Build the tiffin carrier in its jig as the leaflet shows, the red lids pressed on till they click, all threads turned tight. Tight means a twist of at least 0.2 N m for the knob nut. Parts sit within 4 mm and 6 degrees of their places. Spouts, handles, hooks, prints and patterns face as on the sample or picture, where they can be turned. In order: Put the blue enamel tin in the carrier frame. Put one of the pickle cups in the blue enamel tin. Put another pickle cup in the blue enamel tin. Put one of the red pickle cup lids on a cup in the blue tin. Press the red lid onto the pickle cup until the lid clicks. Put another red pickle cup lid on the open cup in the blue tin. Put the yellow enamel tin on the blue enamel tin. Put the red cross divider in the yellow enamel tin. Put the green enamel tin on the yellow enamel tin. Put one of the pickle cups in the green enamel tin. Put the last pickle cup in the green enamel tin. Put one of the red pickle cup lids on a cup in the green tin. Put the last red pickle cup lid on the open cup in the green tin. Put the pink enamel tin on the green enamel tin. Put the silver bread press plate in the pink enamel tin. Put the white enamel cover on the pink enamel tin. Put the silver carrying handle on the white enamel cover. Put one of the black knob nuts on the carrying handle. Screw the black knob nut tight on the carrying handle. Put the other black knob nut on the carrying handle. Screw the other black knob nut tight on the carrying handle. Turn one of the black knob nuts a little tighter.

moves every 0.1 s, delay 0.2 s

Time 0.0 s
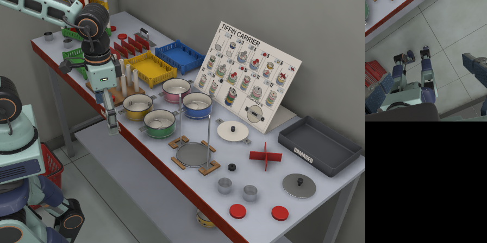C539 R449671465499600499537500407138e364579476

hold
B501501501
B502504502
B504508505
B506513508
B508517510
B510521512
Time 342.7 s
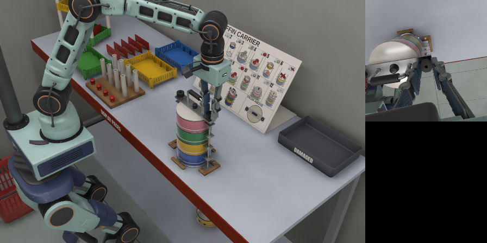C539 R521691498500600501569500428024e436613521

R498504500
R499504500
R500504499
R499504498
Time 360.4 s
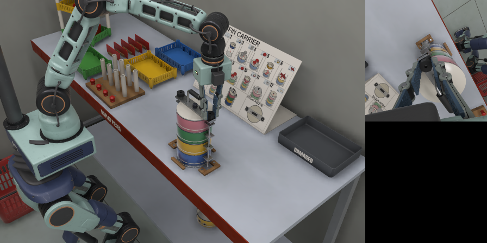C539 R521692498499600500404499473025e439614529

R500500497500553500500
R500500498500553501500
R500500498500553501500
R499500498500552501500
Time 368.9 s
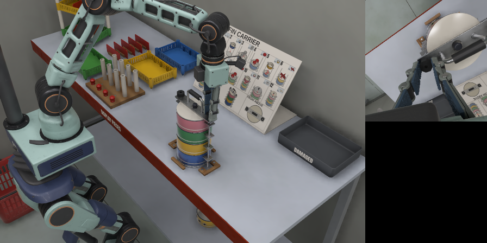C539 R521692498500600499473501596025e442617537

hold
hold
R500500499500500500510
R500500499500500500506
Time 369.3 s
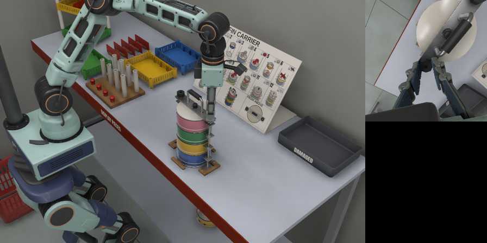C539 R521692498500600499505501600025e443618540

hold
R500500500501499500500
R500500501501498500500
R500500500500482500500
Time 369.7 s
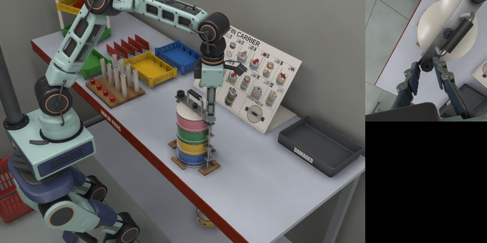C539 R521692497500600499505501600031e443618540

R500500500499462500500
R500500500500450500500
R500499500500448500500
R500500500500448499500
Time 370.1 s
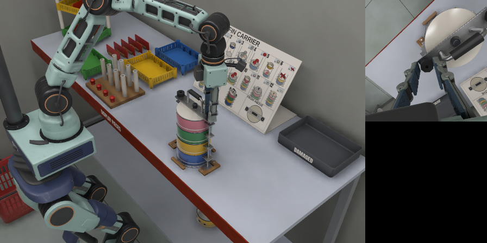C539 R521692498499600499467500595031e442617538

R500499500500448499500
R499500500500448500500
R500500500500448500500
R500500500500448500500
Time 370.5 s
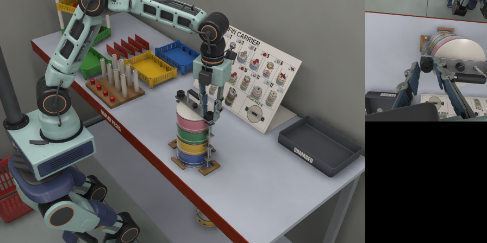C539 R521692498500600500406500535031e440615532

R500500500500448499500
R500500500500447499500
R500499500499448500500
R500500500499448500500
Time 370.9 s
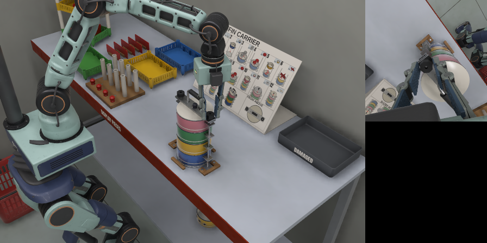C539 R521692498500600500405500468031e439614529

R500500500500448500500
R500500499500448500500
R500500500500448500500
R500500501500448500500
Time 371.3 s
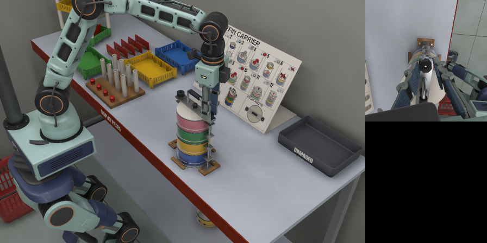C539 R521692498500600500457500410031e437613526

R500500500500448500500
R500500500500447500500
R500500500500447499500
R500500500499448499500
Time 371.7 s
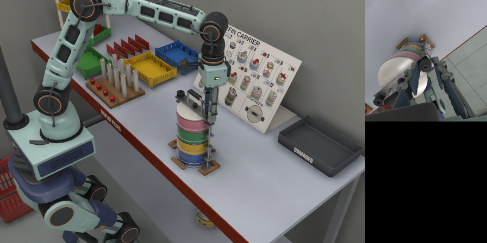C539 R521692498499600500533500406031e437613522

R499500500499448500500
R500500500500448500500
R500500499500448500500
R500500500500448500500
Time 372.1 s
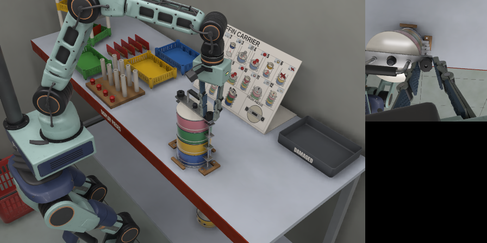C539 R521692498500600500590500457031e436612520

R500500501499448500500
R500500500499448500500
R500500500500449500500
R500500499500466500500
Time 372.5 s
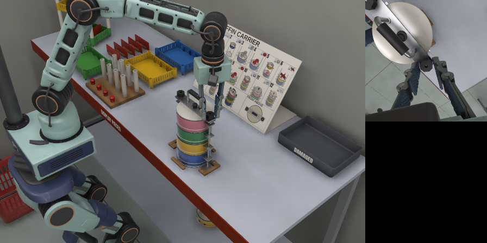C539 R521692498500600499594500533031e435612517

R500500500500486500500
hold
hold
R500500500500500500469
